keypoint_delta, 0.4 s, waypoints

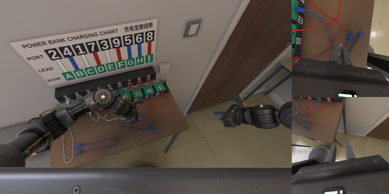R 350 608 299, -40 81 43, 73 0 68, 27. L -34 700 330, 44 89 14, 22 4 -97, 11. Base. Head 0 56. Camera 771, 0 83 56, 100 0 0

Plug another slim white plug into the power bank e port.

R499500500501500500501500500 L444472474511487546502491519 B500500500
